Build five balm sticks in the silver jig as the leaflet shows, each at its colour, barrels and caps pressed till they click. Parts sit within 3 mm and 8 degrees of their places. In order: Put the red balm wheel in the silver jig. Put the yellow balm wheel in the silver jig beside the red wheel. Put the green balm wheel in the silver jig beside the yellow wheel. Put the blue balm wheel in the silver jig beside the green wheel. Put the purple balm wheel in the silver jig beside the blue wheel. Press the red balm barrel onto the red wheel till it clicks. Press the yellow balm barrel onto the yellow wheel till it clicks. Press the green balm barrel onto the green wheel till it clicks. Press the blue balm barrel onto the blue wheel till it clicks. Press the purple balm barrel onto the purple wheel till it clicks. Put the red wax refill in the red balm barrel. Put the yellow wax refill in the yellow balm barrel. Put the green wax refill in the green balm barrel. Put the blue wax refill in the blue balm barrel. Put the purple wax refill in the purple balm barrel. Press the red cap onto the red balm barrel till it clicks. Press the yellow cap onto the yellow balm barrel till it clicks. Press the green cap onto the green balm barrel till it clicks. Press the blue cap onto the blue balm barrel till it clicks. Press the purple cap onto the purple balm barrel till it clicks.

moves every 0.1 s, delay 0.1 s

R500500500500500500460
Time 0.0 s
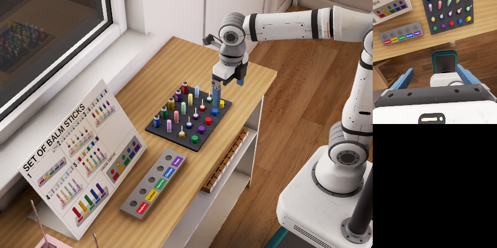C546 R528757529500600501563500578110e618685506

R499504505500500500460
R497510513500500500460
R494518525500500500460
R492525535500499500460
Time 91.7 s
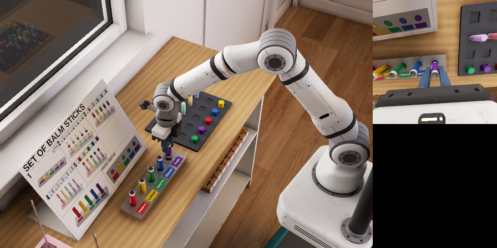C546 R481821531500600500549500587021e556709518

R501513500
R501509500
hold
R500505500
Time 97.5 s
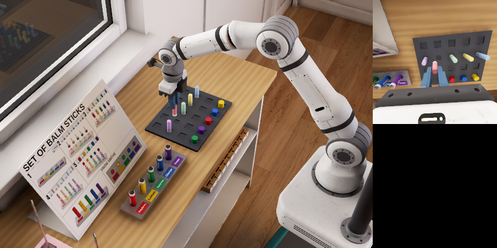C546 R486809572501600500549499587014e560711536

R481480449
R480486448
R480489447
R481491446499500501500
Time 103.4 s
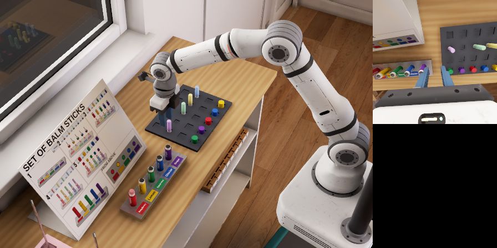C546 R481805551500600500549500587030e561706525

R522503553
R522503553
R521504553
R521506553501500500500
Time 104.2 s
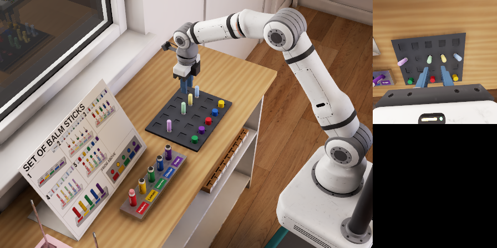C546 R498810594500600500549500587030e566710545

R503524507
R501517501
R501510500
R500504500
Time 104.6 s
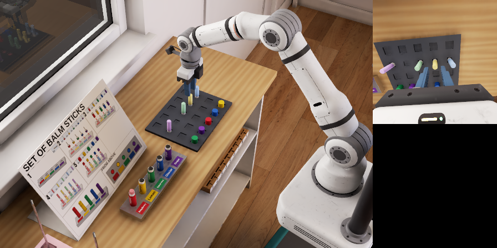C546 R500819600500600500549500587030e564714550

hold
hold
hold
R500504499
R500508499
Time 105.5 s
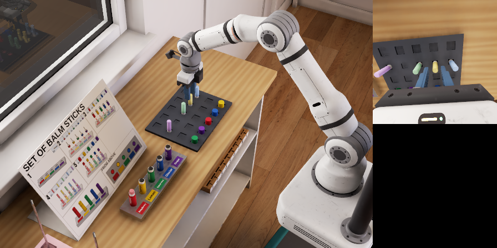C546 R500823600500600500549499587030e563716551

hold
R500500500500500500480
R500500500
hold
hold
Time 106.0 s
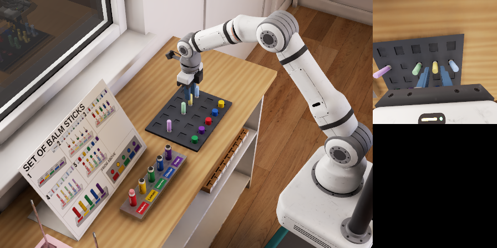C546 R500824600500600500549499587022e563716551

hold
hold
R500499500500500500495
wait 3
R500490500
R500478498
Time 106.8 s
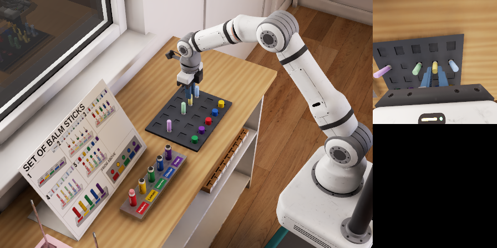C546 R500824600500600500549499587014e563716551

R497464491
R493458481
R488463467
R483472456
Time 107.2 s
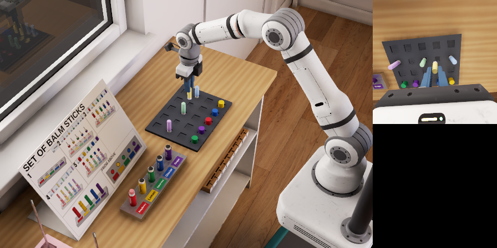C546 R499811596500600501549499587014e566711546

R480482450
R480487448
R480490447
R479491446
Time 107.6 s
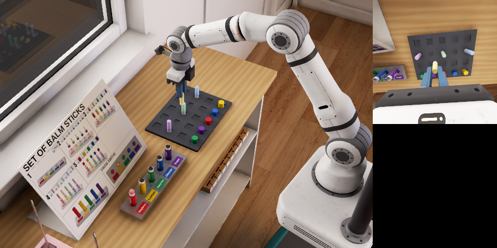C546 R492802579500600501549499587014e566706535

R479492446
R479492446
R479492447
R479492447
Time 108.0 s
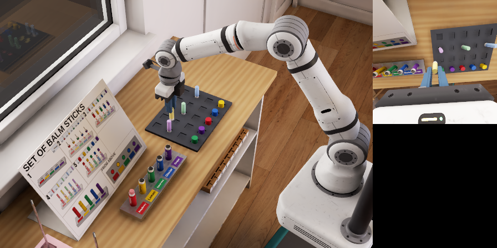C546 R483798553500600501549499587014e564704525

R479493446
R479492446
R479492447
R479492447
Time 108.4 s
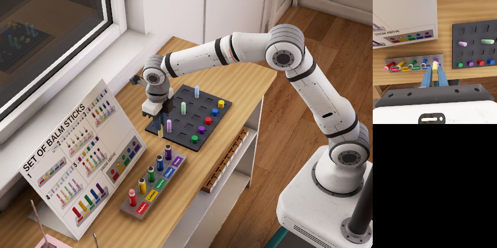C546 R474795530500600501549499587014e561705516

R479495446
R480498447
R481504451
R484511458
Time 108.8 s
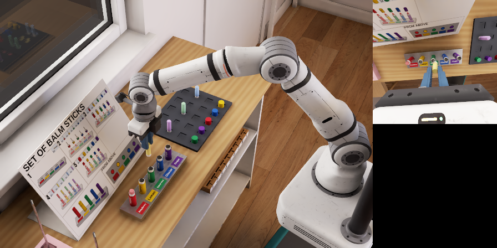C546 R466793508500600501549499587014e555708507

R490520473
R496524489
R499520498
R500512500
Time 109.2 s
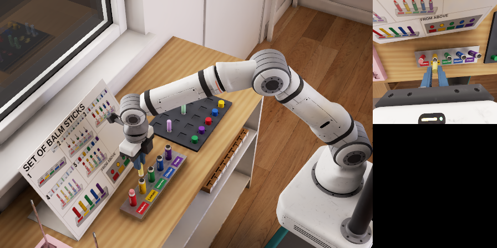C546 R462800495500600501549499587014e550713502

R500506500
hold
hold
hold
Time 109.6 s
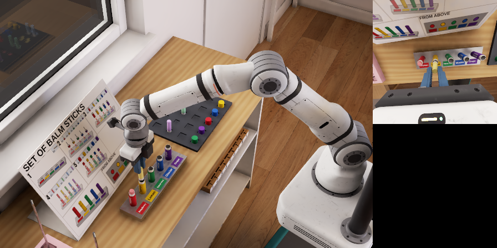C546 R461803495500600500549500587014e549714502

R501504500
R501509500
R500514500
R500516501
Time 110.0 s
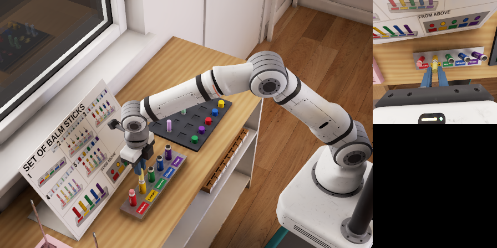C546 R462806495500600500549500587014e549714501

R500517501
R501516500
R500516500
R500514500
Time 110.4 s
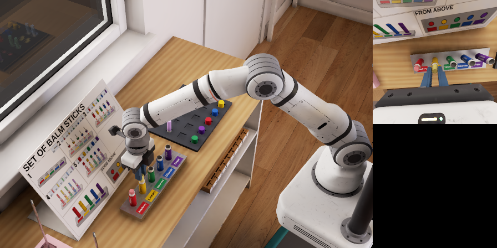C546 R462813496500600500549500587014e547716501

R500511500
R501506500
R501503500
hold
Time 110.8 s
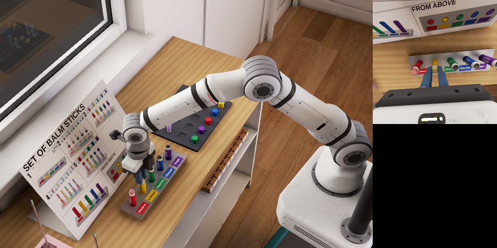C546 R462817496500600500549500587014e545718501

hold
R500501500500500500513
hold
hold
hold
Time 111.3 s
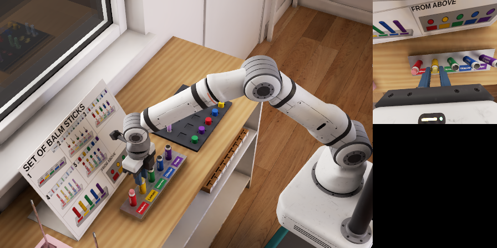C546 R462817496500600500549500587025e545718501

R500499500
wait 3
R500489500500500500503
R501478502
R505469513
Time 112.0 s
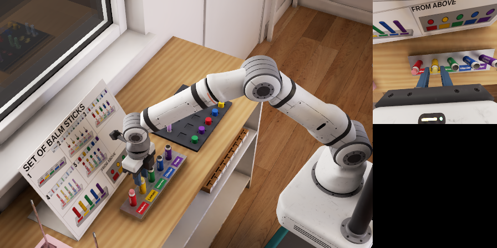C546 R462816496500600500549500587027e546717501

R510468527
R515475540
R518486548
R519495552
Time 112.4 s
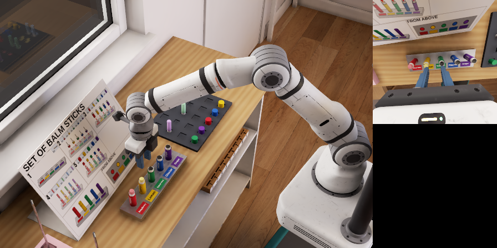C546 R465804506500600500549500587030e552711506

R519500554
R520502554
R520503553
R520503553
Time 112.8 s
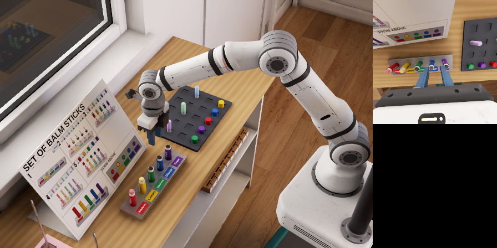C546 R473803528500600500549500587030e557707516

R519503553
R520503553
R520504553
R520504553
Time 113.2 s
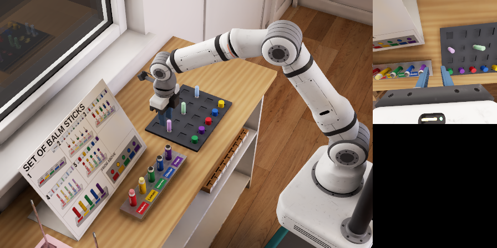C546 R481804551500600500549500587030e561706525

R519504553
R519506553
R519510551501500499500
R516517544
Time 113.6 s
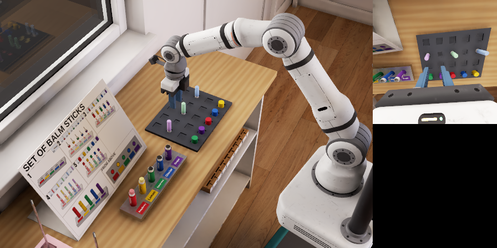C546 R488806571500600500549500587030e563708535

R512521535
R507524520
R504523507
R501517500
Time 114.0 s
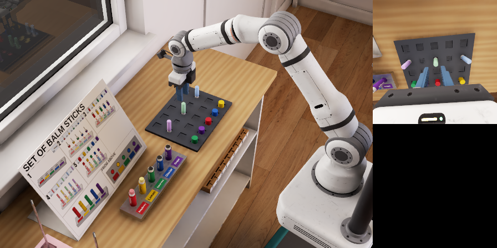C546 R493813588501600500549499587030e562712543

R500510500
hold
hold
hold
